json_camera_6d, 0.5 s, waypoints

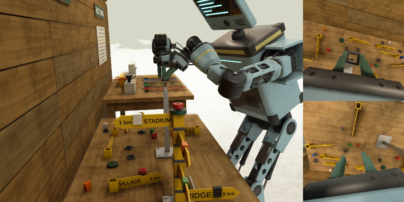R 61 -147 1638, 4 97 23, 41 19 -89, 44. L 69 -119 1364, -69 71 15, -3 -24 97, 35. Base. Camera 610, -4 -97 -23
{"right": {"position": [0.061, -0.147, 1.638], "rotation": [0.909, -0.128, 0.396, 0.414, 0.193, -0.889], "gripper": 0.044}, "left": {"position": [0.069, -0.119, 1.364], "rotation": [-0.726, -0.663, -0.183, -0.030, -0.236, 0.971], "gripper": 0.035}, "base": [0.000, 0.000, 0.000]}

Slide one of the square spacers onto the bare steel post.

{"right": {"position": [0.061, -0.147, 1.638], "rotation": [0.909, -0.128, 0.396, 0.414, 0.193, -0.889], "gripper": 0.044}, "left": {"position": [0.078, 0.075, 1.409], "rotation": [-0.732, -0.656, -0.185, -0.030, -0.239, 0.971], "gripper": 0.029}, "base": [0.000, 0.000, 0.000]}
